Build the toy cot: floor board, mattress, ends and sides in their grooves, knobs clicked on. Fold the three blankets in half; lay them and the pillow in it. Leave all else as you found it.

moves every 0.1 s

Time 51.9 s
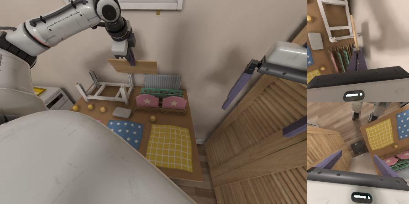C545 R567559291499600500421499562128e604507227 L471560378506583555509445583005e400527322 E538545

L469503502507500499500
L469503502506500499500
L470503501506500500500
L471504501507500500500
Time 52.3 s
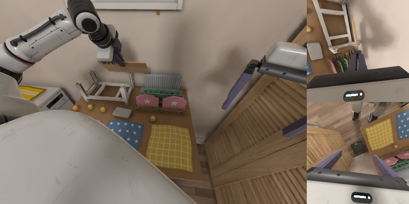C545 R567559291499600500421499562128e604507227 L458561378507577563509436577005e389536312 E538545

L470505501508500499500
L468505501509500499500e480530466
L467506501509499499500e483532464
L468507501509499499500
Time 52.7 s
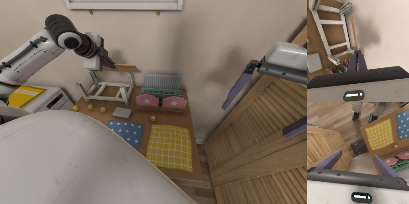C545 R567559291499600500421499562128e604507227 L444564379508568573507427567005e381549297 E538545

L470509500509500499500
L471509500509500499500
L474510500509500499500
L478510500509500499500e499524460
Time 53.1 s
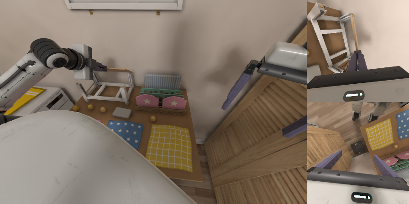C545 R567559291499600500421499562128e604507227 L432568379509557582506418557005e376560279 E538545

L483510499510500499500
L486510499511499499500
L488511498512499499500e504515461
L490511498512500499500e504509461
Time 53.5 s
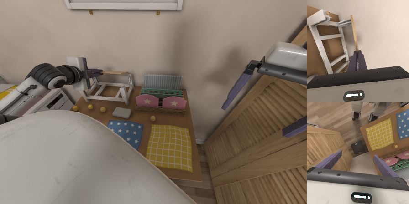C545 R567559291499600500421499562128e604507227 L425573378509542590505409542005e378569262 E538545

L492512498512500498500e506507465
L495512498512500498500e505502471
L497511499510499499500e499493480
L499509499508500499500e496486488
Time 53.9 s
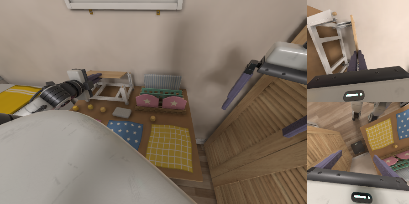C545 R567559291499600500421499562128e604507227 L424578378510526596502403526005e379569249 E538545

L501508499506501499500e496488493
L501506499504501500500e497493496
Le498497499
hold
